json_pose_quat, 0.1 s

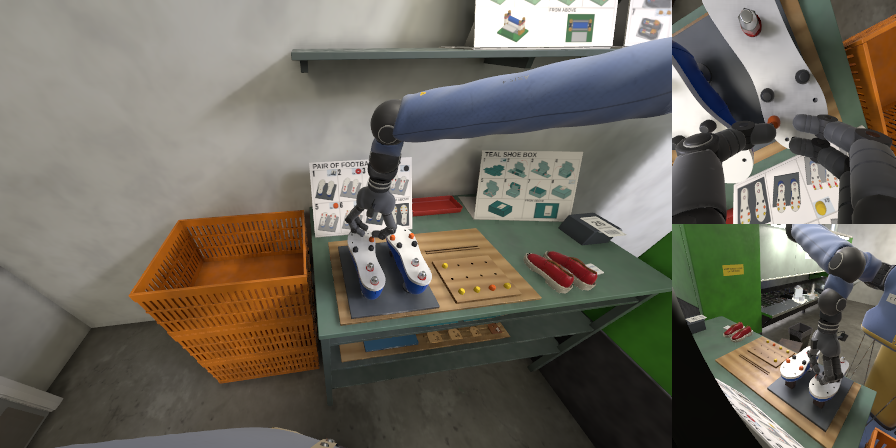R 681 131 148, 0 7 -100, 3 100 7, 17, tips 0 -21 159, 15 19 160, -15 17 159. Base. Camera 136 28 639, 72 29 -64, 37 -93 0
{"arm": {"position": [0.681, 0.131, 0.148], "rotation": [0.001, -0.015, -0.999, -0.034], "gripper": 0.017, "thumb": [0.000, -0.021, 0.159], "index": [0.015, 0.019, 0.160], "middle": [-0.015, 0.017, 0.159]}, "base": [0.000, 0.000, 0.000]}

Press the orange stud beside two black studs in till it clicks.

{"arm": {"position": [0.679, 0.137, 0.139], "rotation": [0.001, -0.015, -0.999, -0.043], "gripper": 0.016, "thumb": [0.000, -0.020, 0.159], "index": [0.015, 0.020, 0.160]}}
